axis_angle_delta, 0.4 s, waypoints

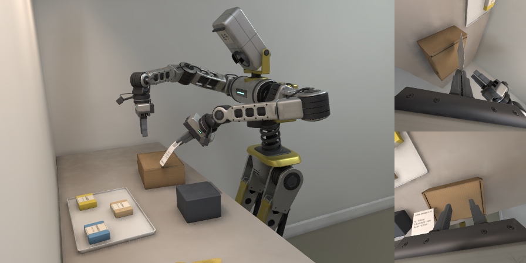R 550 33 1067, 0 0 -100, 0 -100 0, 41. L 438 191 1057, 60 -60 -53, 61 -9 79, 0. Base. Camera 703 1348 1371, -27 -94 -23, -96 28 -4

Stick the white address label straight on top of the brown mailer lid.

right position: 0.0 0.0 0.0
left position: 4.0 -11.3 -1.3; rotation: -0.92 -0.38 -0.09 6.1; gripper: 0.0
